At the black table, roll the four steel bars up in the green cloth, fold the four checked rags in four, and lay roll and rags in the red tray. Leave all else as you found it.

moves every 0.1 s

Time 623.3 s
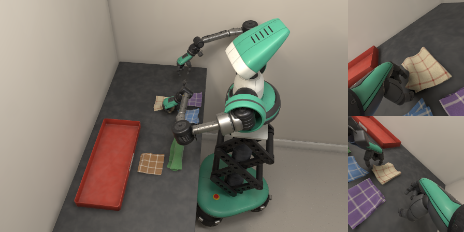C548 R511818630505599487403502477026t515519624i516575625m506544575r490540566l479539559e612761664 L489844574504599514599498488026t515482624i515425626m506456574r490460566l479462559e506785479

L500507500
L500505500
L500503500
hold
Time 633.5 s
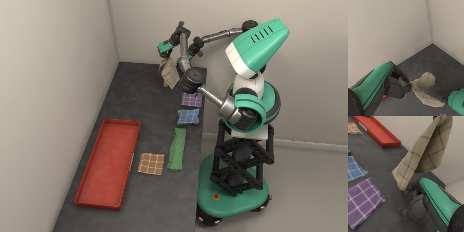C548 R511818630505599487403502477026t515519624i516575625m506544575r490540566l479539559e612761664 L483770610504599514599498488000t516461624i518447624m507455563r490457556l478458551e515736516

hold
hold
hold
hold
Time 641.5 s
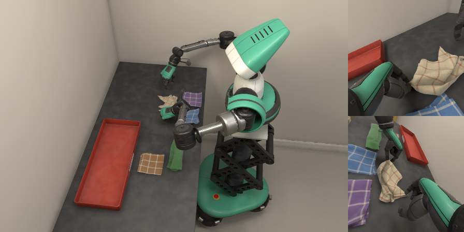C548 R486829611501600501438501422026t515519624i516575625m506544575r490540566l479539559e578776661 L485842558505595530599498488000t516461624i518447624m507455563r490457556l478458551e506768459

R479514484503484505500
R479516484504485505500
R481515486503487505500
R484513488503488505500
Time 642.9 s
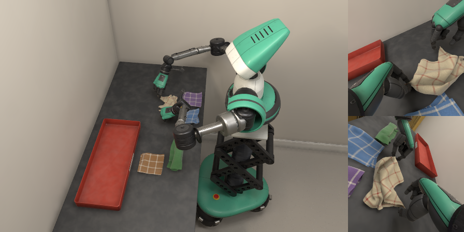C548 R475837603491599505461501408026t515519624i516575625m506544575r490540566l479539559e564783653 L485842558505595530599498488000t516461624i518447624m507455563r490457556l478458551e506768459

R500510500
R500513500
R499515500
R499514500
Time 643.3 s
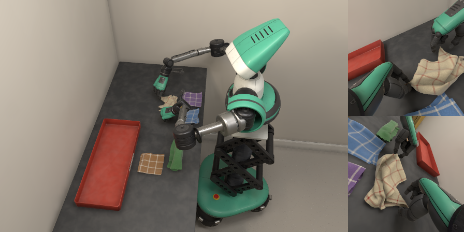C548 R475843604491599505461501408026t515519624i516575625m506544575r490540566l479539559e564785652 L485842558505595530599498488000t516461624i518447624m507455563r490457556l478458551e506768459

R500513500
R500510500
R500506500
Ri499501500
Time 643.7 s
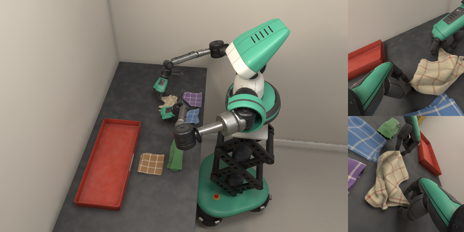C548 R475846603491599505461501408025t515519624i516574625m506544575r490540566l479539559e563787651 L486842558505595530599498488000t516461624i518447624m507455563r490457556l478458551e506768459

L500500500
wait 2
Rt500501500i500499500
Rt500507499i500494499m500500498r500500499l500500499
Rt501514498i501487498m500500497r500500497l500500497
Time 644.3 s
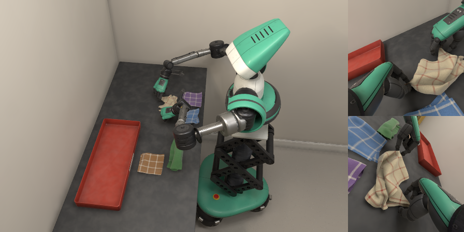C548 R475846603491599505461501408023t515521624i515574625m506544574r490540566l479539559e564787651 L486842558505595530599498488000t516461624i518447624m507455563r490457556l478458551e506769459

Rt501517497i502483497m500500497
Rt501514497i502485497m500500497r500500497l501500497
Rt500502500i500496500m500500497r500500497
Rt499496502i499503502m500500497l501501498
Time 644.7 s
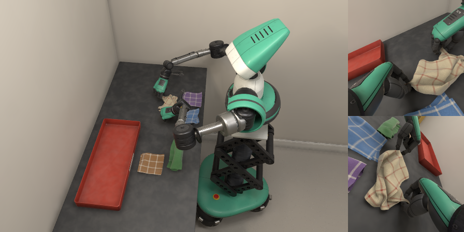C548 R475847604491599505461501408000t516537621i517557622m506544570r490540562l479539556e564787651 L486842558505595530599498488000t516461624i518447624m507455563r490457556l478458551e506769459

Rt499494502i499506502m500500497r500500497l500500498
Rm500500499r500500499l500500499
Rt500495502i499506502m500500502r500500502l500500502
Rr500500504l500500503
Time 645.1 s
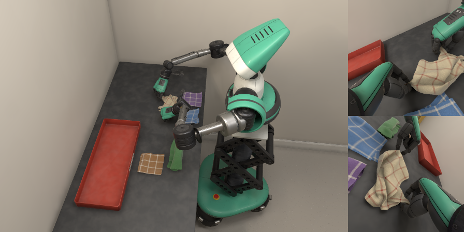C548 R475847604491599505461501408005t515532623i517560623m506544568r491540560l479539554e564787651 L486842558505595530599498488000t516461624i518447624m507455563r490457556l478458551e506768459

Ri499505502m500500502r500499503
Rt500499500m500500505r500501504l500500504
Rt500506499i500497500m500500504r499501502l500500502
Rt501513496i501491497m500500499r499501499l500501499
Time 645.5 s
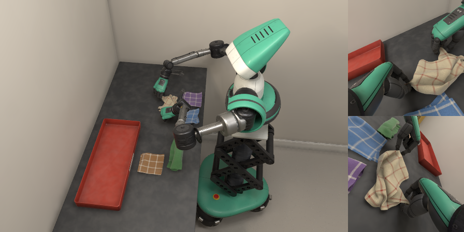C548 R475846604491599505461501408006t515532624i516561624m506543573r490540565l479539559e564787651 L486842558505595530599498488000t516461624i518447624m507455563r490457556l478458551e506768459

Rt501515496i501488496r500500497
Rt501515495i502486495m500500497r500500497l501500497
Rm500500497r500500497l501501498
Rt501511496m500500497r500500497l501501498
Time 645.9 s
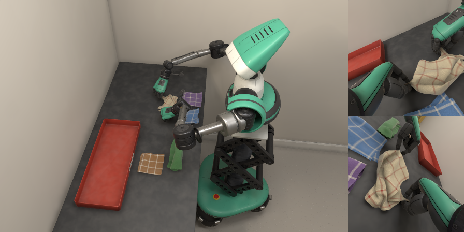C548 R475847603491599505461501408000t516541622i516556623m506544569r490540562l479540556e563787651 L486842558505595530599498488000t516461624i518447624m507455563r490457556l478458551e506768459

Rt501509497i501491497m500500497r500500497l500500498
Rt501506498i501494498m500500497r500501497l500500498
Rt500504499i500496499m500500497l500500498
Rt500501500i500499500m500500497r500501498l500501498
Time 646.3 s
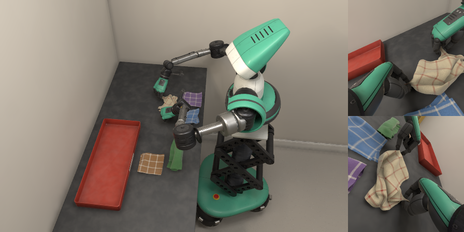C548 R475847603491599505461501408000t516540622i516556623m506544565r490541558l479541553e564787651 L486842558505595530599498488000t516461624i518447624m507455563r490457556l478458551e506768459

Rt500500501i500501501m500501498r500501499
Rt500503500i500498500m500501501
Rt501509497i501493497m500501501
Rt501510497i501492497m500501500r499501499
Ri501491497m500500499
hold
Rm500500499r500501499
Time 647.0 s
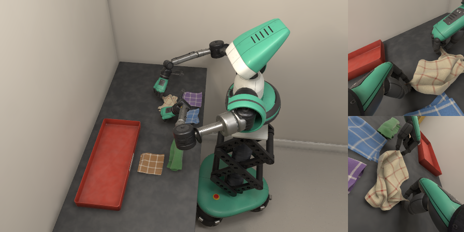C548 R475847603491599505461501408000t515540623i516555624m506545563r490543556l478542551e564787651 L486842558505595530599498488000t516461624i518447624m507455563r490457556l478458551e506768459

Rt501510497l500500499
hold
R499499501500501499500 L499497500
R499495501500502499500t501510496i502490496 L498494500
R498488502500505499500e500491503 L497488499499500500500
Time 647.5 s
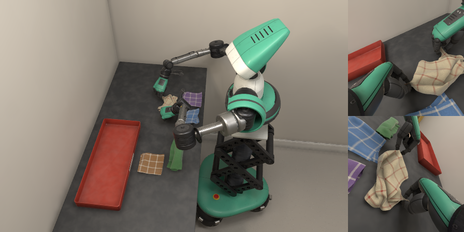C548 R475846604492600505459502409000t515541623i516556624m506545563r490543556l478542551e563787651 L485841558506595530599498488000t516461624i518447624m507455563r490457556l478458551e506768459

R498480502499507499500t501510496 L496483499498500500500
R499474503498509498500 L495477499497500501500
R499471503498510497500t501506498i501494498 L494475499496500501500e499483501
R497469504498511497500t500503499i500498499 L492472498496500500500e500481500
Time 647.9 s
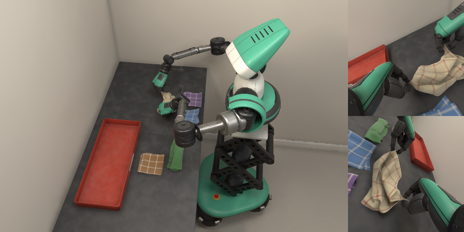C548 R474835605496600504448501415000t515540623i517556624m506545563r490543556l478542551e564782653 L483832557504596526599499488000t516461624i518447624m507455563r490457556l478458551e506763459

R495468505498511497500m500500501r500500501l501500501 L489471498497500500500e501481499
R493467505498512497500 L486470498497500500500e501482500
R491466505498514497500m500499502r500499502l501500502 L484469498
R490466506497515497500 L481467498497500500500
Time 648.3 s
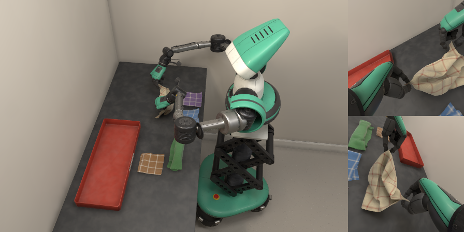C548 R472824607500600502436501423000t515541623i516556624m506545564r490543557l478542552e564778654 L478822556505597523599498488000t516461624i518447624m507455563r490457556l478458551e507756458

R489465507497516497500 L479465498t501488496
R489465507497516497500 L479466498497500501500
R489464507497516497500 L479467498e502484502
R488465507497516498500e493484498 L479467498498500500500i501511496
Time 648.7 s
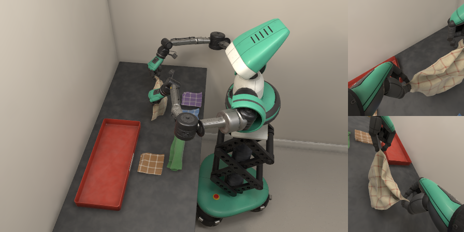C548 R467808610504600496419501442000t515541623i516556624m506544565r490542558l479542553e562773654 L469807555504598519599498488000t516461624i518446624m507455563r490457556l478458551e508750459

R487467507497516498500 L478467498498500500500
R485468506497516498500 L476468499t501487496
R484471506497517498500 L474472499
R481472506497517499500 L472473501499500500500
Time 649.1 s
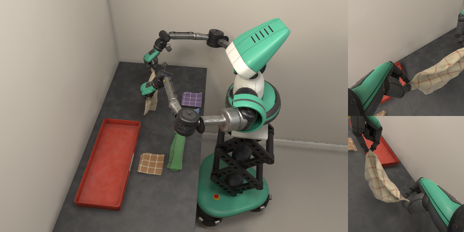C548 R461796612505599491408501462000t515541623i516556624m506544565r490542558l479542553e558768652 L459795555504598518599498488000t516461624i517446625m507455563r490457556l478458551e508746461

R480474506497518499500 L471474501i501512495
R479474506497518499500 L471474502t501487495
R480476506498518499500 L471475502500500501500
R482477505498516500500 L474478502
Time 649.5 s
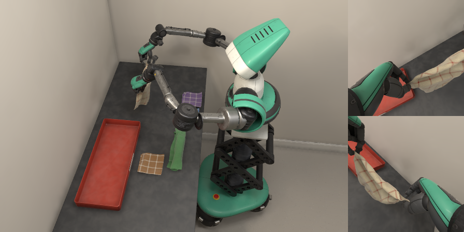C548 R453786614504599485401502485000t515541623i516556624m506544565r490542558l479542553e553763648 L447785556504599517599498488000t515461624i516446625m507455563r490457556l478458551e507744466

R485481504498514500500i500496499 L477481501
R489486503498510500500 L484486501
R493491502499506500500 L490490501
R497495501500503500500 L496496500
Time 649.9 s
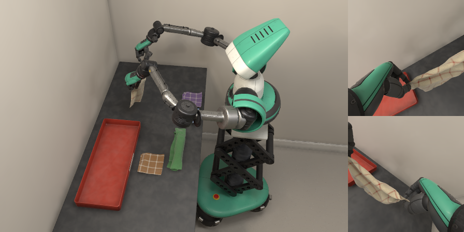C548 R448781615502598483400502498000t514540623i516556624m506544565r490542558l479542553e549760645 L441780556504599517599498488000t515461624i516446625m507455563r490457556l478458551e506743470

L498498500
Le501497500
R500500499
hold
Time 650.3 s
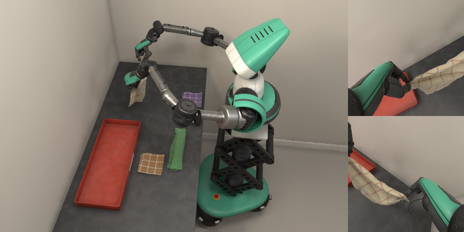C548 R448781615502598483400502498000t514540623i516556624m506544565r490542558l479542553e549760645 L441780556504599517599498488000t515461624i516446625m507455563r490457556l478458551e506742471

hold
hold
hold
hold
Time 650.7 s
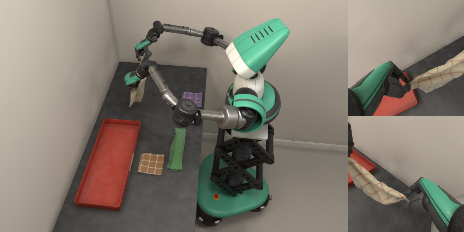C548 R448781615502599483400502498000t514540623i516556624m506544565r490542558l479542553e549760645 L441780556504599517599498488000t515461624i516446625m507455563r490457556l478458551e506742471

hold
hold
hold
R499502501500500501500 L499503500
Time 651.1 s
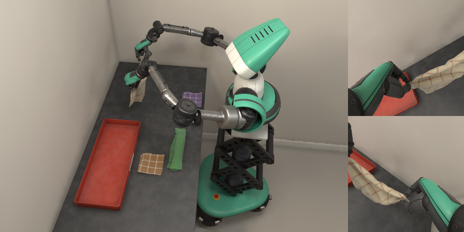C548 R448781615502599483400502498000t514540623i516556624m506544565r490542558l479542553e549760645 L441780556504599517599498488000t515461624i516446625m507455563r490457556l478458551e506742471

R497507503500500502500e504502503 L497507502500500501500
R494514506500500503500e503505503 L494514505501500503500
R492520509500500504500e504508504 L491520507501500505500
R492527510499500505500 L492526507501500505500
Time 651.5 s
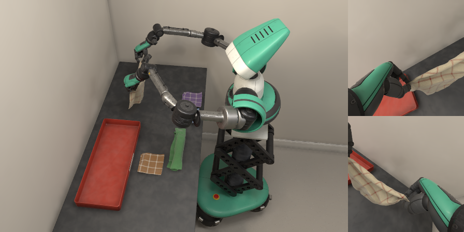C548 R446786617499599483400498498000t514540623i516556624m506544565r490542558l479542553e550762646 L439785558500598518599502488000t515461624i516446625m507455563r490457556l478458551e506744471

R495530508499500506500 L496530506500500505500
R503530505500500505500 L504530504501500505500
R512529502500500505500 L511530501501500505500e500506492
R520529499500500504500 L519529499501500504500e501507488
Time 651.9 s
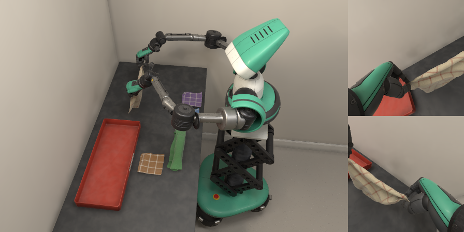C548 R447799620491598483400491498000t514540623i516556624m506544565r490542558l479542553e555768650 L440798559493598518599509488000t515461624i516446625m507455563r490457556l478458551e505748470

R524530497499500504500 L524529497500500504500e501508488
R527530497499500503500 L527530497500500504500e501509488
R528531497500500503500 L527530496
R529532496500500503500 L529531496501500503500
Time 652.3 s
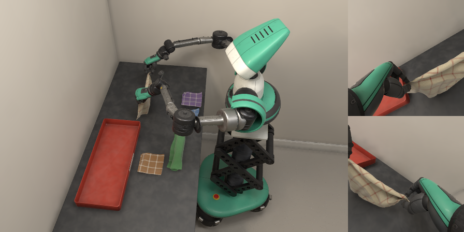C548 R457812618486598483401486498000t514540623i516556624m506544565r490542558l479542553e566773656 L450810558489598519598514488000t515461624i516446625m507455563r490457556l478458551e505752466

R528530496499500503500 L528530496501500503500
R529530496499500503500 L529530496500500503500
R529529497500500503500 L529529497500500503500e500511496
R529529496500500503500 L529528497500500503500e500511497
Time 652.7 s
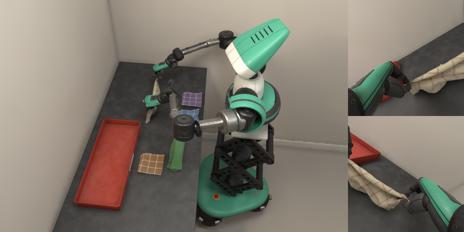C548 R469823617481597483402481499000t514540623i516556624m506544565r490542558l479542553e577776660 L461822557484597520597519488000t515461624i516446625m507455563r490457556l478458551e505757462

R529527496500500503500 L529528497500500503500e500512497
R529527496499499503500 L529528496500500503500e500516498
R529527497 L529527496500500503500e499515500
R528526497500500502500 L528526496500500502500e499514501
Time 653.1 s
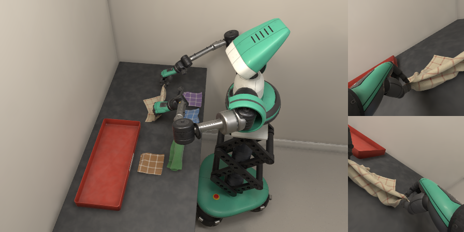C548 R480834616478596482403478498000t514540623i516556624m506544565r490542558l479542553e587776663 L473833555480596520597523488000t515461624i516446625m507455563r490457556l478458551e505762462

R527522497 L527522497e499513502
R525517496500500501500 L525518497500500501500e500512502
R524516496 L525516497e500511503
R522513497 L522513498e500510503
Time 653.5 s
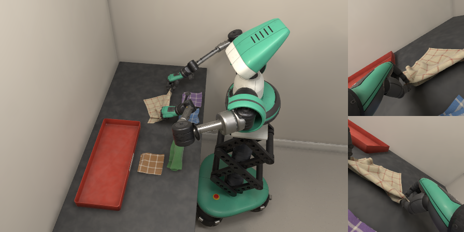C548 R490841614477596482403476498000t514540623i516556624m506544565r490542558l479542553e594776663 L483840554478596520596524488000t515461624i516446625m507455563r490457556l478458551e505767463

R519512498 L519511498e500508503
R514509498 L513509498e500507502
R509505499 L509505499e499502501
L504503499e500502500
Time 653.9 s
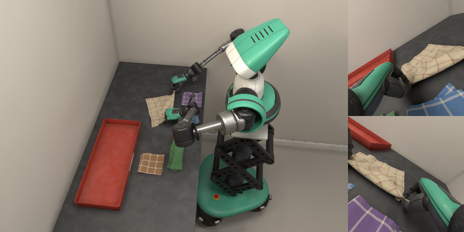C548 R495845614477596482403476498000t514540623i516556624m506544565r490542558l479542553e598775664 L488843553478596520596524488000t515461624i516446625m507455563r490457556l478458551e505770464

R501500500
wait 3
Rt501507498i501493498l500499500 Lt503478491i504520491r500500501
Rt502510497i502490497r500500499 Lt503473487i505525487m500500501
R500500500500500499500t501508498i501492498m500501499r500501499l500500499 L500499500500500499500t503480492i504519492m500500502r500502502l500501501
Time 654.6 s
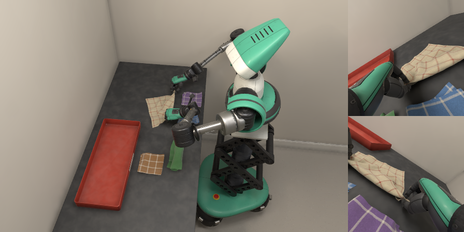C548 R495845614477596482403476498000t514541623i516556624m506544565r490542558l478541553e598775664 L488843553479596520596524488000t515461624i516447625m507455563r490457556l478458551e505770464

R500500500500500498500t502506498i501493498r500501499 L501499500500500497500t501494498i501505498m500501507r500501504l501502505
R500500500500500497500t501503498i500496498m500500501r500500501l500500501 L500500500500500497500t500504500i499495500m500501509r500501506
R500499499500500496500t501498500i500501500m500500502 L500500500500500497500i499495501m500500504r500501504l500501503
R500500499500500496500t500492501i499507501m500499505r500499504l500499504 L500500500500500497500t500509501i499491501m500500502r500500502l500500502
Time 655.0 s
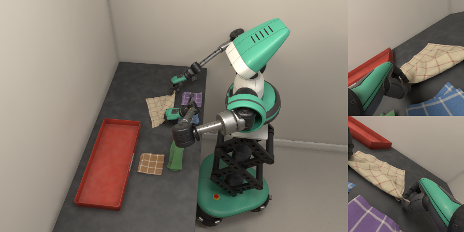C548 R495845614480596482402479498000t514540623i516555624m507545565r490542558l478541553e597775664 L488843553481596520597521488000t515462624i516444625m507456571r490459562l479460556e505770463

R501500500500500497500i499506501 L500500500499500496500t500505501i499495501m499500502r500500502
R501500501500500497500t500491501i499508501r500499503 L500500499499500496500t500506500i499494500m499501503l500500502
R501499501500500496500t501497500i500502500m500500502r500500502l501500502 L500499499500500496500t500501500i500499500m500500502r500500502
R500499501500500495500t501494500i500506500m500500502r500500502 L500498499500500496500t500505500i500495500
